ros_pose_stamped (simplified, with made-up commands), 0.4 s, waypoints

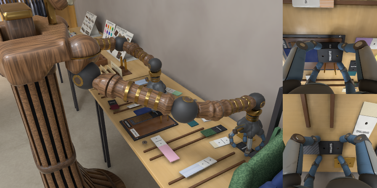R 771 -618 18, 0 0 -100, 73 69 0, 91, tips 0 -56 179, 56 0 179, 0 55 179, -56 0 179. L 544 -95 83, 1 0 -100, 73 68 1, 80, tips 0 50 178, 50 0 178, 0 -49 178, -50 0 178. Base. Camera -183 -1224 928, 42 76 -49, 86 -50 -4
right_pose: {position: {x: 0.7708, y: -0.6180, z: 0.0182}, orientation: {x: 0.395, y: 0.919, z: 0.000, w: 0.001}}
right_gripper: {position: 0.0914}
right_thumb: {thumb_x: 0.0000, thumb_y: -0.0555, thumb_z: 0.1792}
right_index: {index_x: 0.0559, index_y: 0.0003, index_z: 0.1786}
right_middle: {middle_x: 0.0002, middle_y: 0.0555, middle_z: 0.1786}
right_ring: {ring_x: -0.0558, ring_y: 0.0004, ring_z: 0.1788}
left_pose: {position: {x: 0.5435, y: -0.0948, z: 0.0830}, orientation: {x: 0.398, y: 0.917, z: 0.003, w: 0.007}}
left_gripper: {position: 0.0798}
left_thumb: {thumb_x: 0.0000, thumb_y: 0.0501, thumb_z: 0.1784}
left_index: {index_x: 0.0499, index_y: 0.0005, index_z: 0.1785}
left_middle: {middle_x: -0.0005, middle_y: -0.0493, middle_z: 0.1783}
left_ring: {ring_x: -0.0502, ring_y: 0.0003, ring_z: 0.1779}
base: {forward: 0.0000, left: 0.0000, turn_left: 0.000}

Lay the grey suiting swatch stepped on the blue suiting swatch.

right_pose: {position: {x: 0.7709, y: -0.6180, z: 0.0176}, orientation: {x: 0.394, y: 0.919, z: 0.000, w: 0.001}}
right_gripper: {position: 0.0857}
right_thumb: {thumb_x: 0.0000, thumb_y: -0.0510, thumb_z: 0.1783}
right_index: {index_x: 0.0509, index_y: 0.0003, index_z: 0.1786}
right_middle: {middle_x: 0.0002, middle_y: 0.0505, middle_z: 0.1786}
right_ring: {ring_x: -0.0502, ring_y: 0.0000, ring_z: 0.1787}
left_pose: {position: {x: 0.5434, y: -0.0957, z: 0.0803}, orientation: {x: 0.402, y: 0.916, z: 0.019, w: -0.006}}
left_gripper: {position: 0.0649}
left_thumb: {thumb_x: 0.0000, thumb_y: 0.0454, thumb_z: 0.1773}
left_index: {index_x: 0.0426, index_y: -0.0054, index_z: 0.1764}
left_middle: {middle_x: 0.0051, middle_y: -0.0422, middle_z: 0.1763}
left_ring: {ring_x: -0.0422, ring_y: 0.0054, ring_z: 0.1754}
